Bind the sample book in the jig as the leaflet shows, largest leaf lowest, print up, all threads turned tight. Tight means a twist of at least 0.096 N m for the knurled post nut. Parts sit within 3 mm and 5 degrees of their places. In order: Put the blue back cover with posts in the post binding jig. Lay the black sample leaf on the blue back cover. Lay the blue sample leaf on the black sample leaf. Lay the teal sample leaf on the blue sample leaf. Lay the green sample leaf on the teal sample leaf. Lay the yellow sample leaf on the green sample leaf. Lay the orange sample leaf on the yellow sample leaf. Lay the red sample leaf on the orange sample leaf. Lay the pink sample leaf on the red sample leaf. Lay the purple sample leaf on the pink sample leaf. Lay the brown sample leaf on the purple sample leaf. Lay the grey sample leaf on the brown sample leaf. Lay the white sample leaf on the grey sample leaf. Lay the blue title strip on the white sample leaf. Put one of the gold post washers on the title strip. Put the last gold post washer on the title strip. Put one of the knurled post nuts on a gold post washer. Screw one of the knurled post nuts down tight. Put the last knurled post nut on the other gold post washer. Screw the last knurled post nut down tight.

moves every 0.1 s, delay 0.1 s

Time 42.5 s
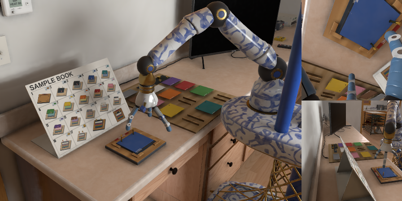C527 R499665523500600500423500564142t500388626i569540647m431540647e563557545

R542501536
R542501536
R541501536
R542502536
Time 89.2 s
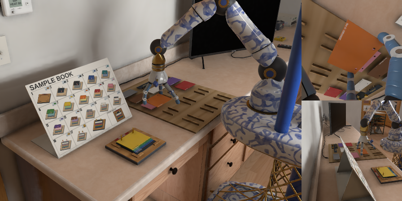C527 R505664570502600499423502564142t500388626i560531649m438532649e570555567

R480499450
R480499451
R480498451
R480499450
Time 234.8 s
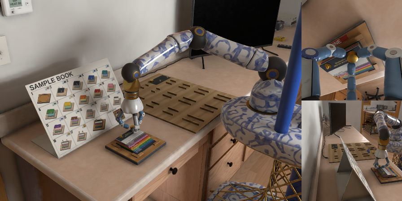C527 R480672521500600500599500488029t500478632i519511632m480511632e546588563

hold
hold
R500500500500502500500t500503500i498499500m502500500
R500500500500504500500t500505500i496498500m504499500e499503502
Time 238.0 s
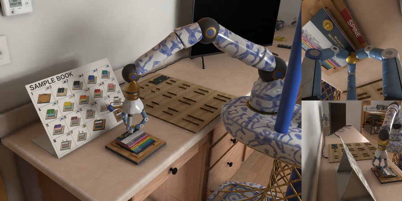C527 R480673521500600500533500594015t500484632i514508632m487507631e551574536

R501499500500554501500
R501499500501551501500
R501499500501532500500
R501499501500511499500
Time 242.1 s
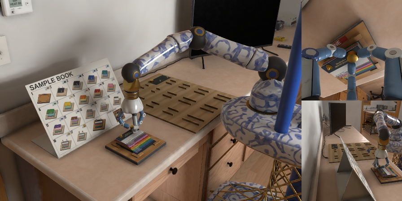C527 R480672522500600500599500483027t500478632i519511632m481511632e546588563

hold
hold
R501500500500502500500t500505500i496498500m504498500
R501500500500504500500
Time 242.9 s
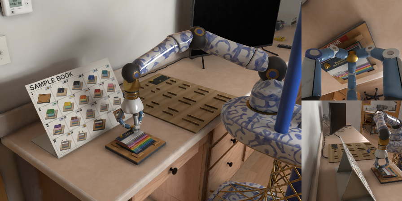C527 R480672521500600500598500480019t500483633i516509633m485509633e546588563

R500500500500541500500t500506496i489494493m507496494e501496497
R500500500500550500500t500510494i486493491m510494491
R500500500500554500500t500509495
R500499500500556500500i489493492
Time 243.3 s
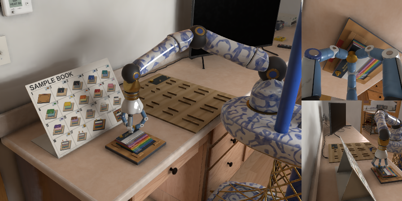C527 R480673521500600500571500430016t500483631i515508632m488507631e546586561

R499499500500554500500m510495494
R499499500500554500500
R500499500500555500500e501494492
R500499501501556500500
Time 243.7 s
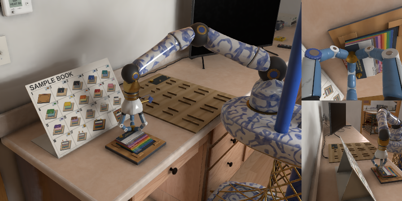C527 R479673521500600500485500401015t500484631i514508632m488507631e547582556

R500499501501555500500
R500499500500554501500
R500499501500555501500
R500499501500556500500
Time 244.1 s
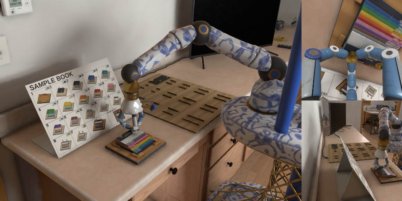C527 R479673521500600500424500435015t500484632i514508632m488507631e548579552

R500499501500556500500e502495492
R501500501500554500500
R501500501500554500500
R501499500500555501500
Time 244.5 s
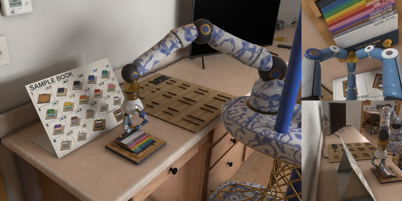C527 R480673522500600500401500513015t500484632i514508632m488507631e549577548

R501499500500555501500
R501499500500555500500
R501499500500554500500
R501499501501555500500
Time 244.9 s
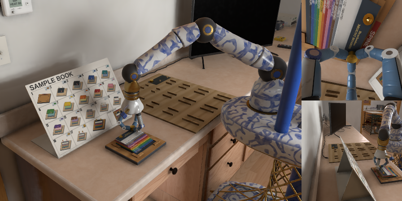C527 R480673522500600500443500582015t500484632i514508632m488507631e550575543

R501499500501555500500e502498489
R500499500500554501500
R500499500500554501500
R501499500501555500500
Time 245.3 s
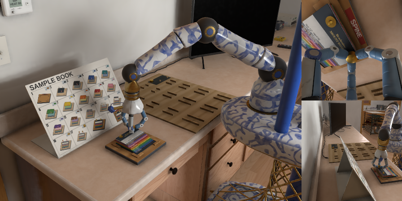C527 R480673521500600500522500597015t500484632i514508632m488507631e551573537

R500499500500555500500
R500499500500551500500
R500499500500531500500
R500499501501511500500
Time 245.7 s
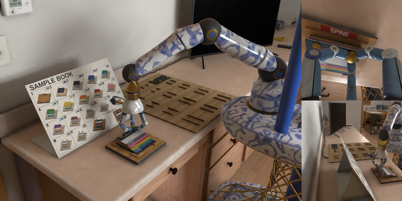C527 R480673521500600500586500551015t500484632i514508632m488507631e552573531

Rt500507495i491494494m507497495
Rt500506496i493495495m506497496
R501499501500499500500t500505497i494496496m505498497
R501499501500497500500t500502499i498498499m502499499
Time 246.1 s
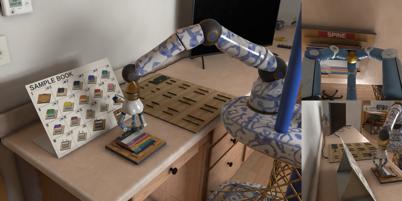C527 R480673521500600500591500542016t500484632i514508632m487507631e552574530

R500499501500492500500t500499500i501500500m501500500
R500499501500484500500t500499500i501500500m499501500
R500499500500475500500t500498499i501501499
R500499500499462500500t500498499i502501499m499502499
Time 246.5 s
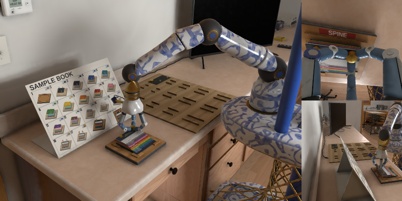C527 R480673521500600501582500557019t500482632i516509633m485507632e552573532

R499499500499452500500t500497499i503501499m498502499
R499499501500450499500t500499500i503501500
R500499500500448499500i501500500e497502515
R500499500500447500500m498501500
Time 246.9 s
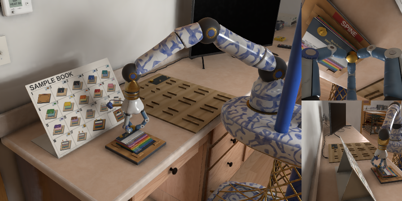C527 R480673522500600500535500594024t500479631i518510632m484509631e551574535

R500499500500449500500
R500500499500449500500t500499501i500500501m499501501
R500500500499448499500m499501501
R500500500500448499500
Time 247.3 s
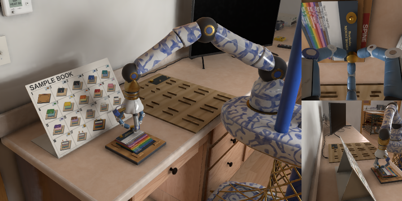C527 R480672521500600501458499591026t500479632i518510632m482510632e550574541

R500500500500448500500
R500499500500448500500e498505515
R500499500500449499500
R500500501500448499500
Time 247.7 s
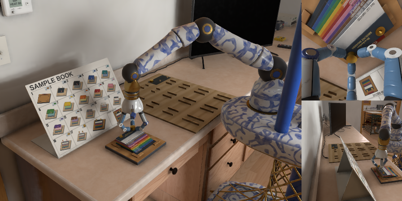C527 R480672521500600501406499534027t500479632i519510633m482510632e549576547

R500500500499448500500
R500500500499448500500
R500500500500449500500
R500500500501449500500
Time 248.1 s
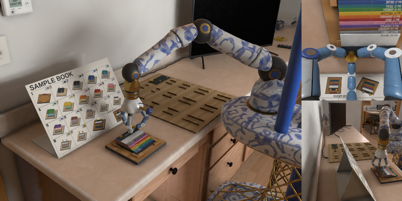C527 R480672521500600500409500458027t500479632i519510633m482510632e548578552

R501499500500448500500
R500499500500447499500
R500500500500449499500e497510511
R500501500500448500500
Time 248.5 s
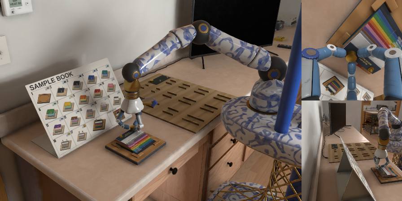C527 R480672521500600500475500403027t500479632i519510633m482510632e547582557

R500500500500448500500
R500500500500449500500
R500500500500449500500
R501500500500448500500
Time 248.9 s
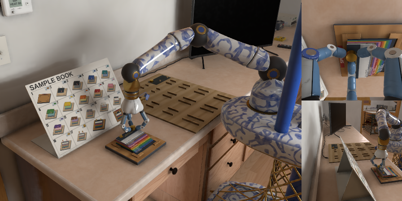C527 R480672521500600500542500409027t500479632i519510633m482510632e547584560

R500499499500448500500e499509509
R500499500500449500500
R500500501500453500500
R500500500500469500500
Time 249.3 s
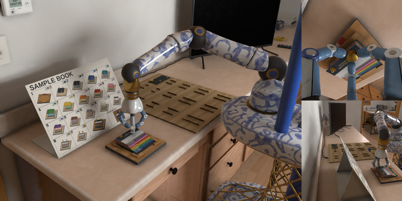C527 R480672521500600500594500465027t500479632i519510633m482510632e546588563

R500500500
hold
hold
R500500500500502500500t500503500i497499500m502499500
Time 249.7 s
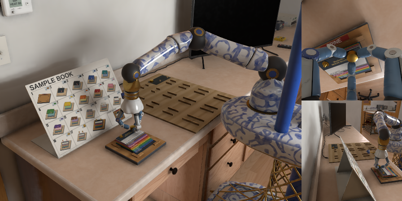C527 R480672521500600500600500492027t500479632i519510633m482510632e546589564

R500500500500504500500t500505500i496498500m504498500
R500500500500508500500i496498500
R501500499500512500500t500504500i499500500m504498500
R501500499500520500500t500498500m504498500
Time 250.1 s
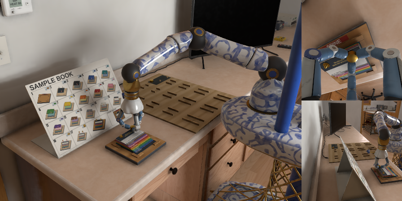C527 R480673522500600500599500485020t500483632i516509633m484509632e546589563

R500501499500529500500t500501499i496498498m502498499
R500501500500541501500t500505496i491495494m506496495e501496497
R500500500500550501500t500509495i487492491m510494492
R500499500500554500500i487493491m510494492
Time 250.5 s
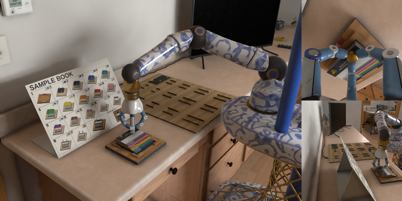C527 R480673521500600500583500444018t500483632i515509632m487508632e546587562

R500499500500555500500i488493492
R499499500500555500500
R500499500500555500500
R500499500500555500500
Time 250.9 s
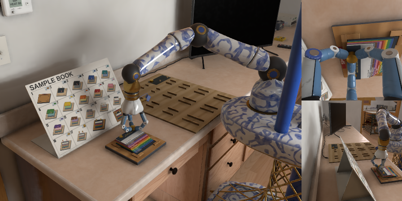C527 R480673521500600501516500401016t500484631i514508632m487507631e547583558

R500499500500555500500e502495494
R499499501500555501500
R499499501500555501500
R500499500500555500500
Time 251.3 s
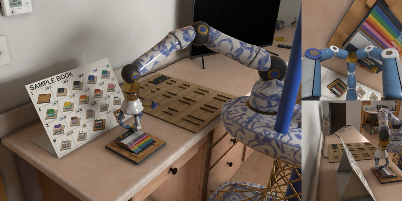C527 R479673521500600501438500421016t500484631i514508632m487507631e548581554

R500499501500554500500
R500499501500556501500
R501500501500555501500
R501500501500555500500
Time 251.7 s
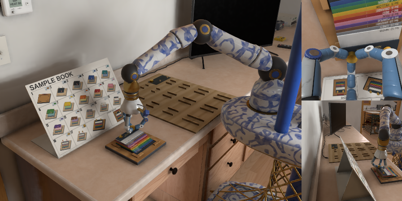C527 R479673522500600500400500493015t500484631i514508632m487506631e548578549

R501499500500555500500i490492493m510496494
R501499501500555501500e502495491
R501499501500554501500
R501499501500555500500
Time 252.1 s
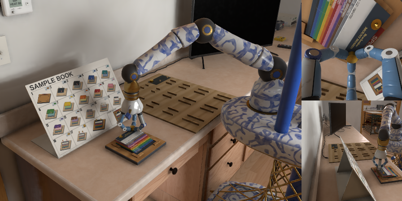C527 R480673522500600500434500576016t500484632i515507632m488507631e550575543

R501499501500556500500
R501499500501555500500
R501499500501554500500
R500499500500554501500
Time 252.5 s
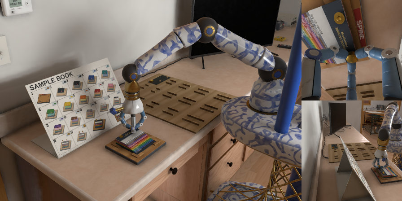C527 R480673522500600500502500600016t500484632i515507632m488507631e550574539

R500499500500555501500
R500499500501554500500e502500489
R501499500501551500500
R501499500500533500500
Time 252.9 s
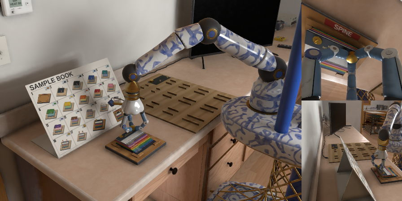C527 R480673521500600500581500559016t500484632i515507632m488507632e552573532

hold
hold
hold
R500499501500497500500t500504498i494497497m505497497
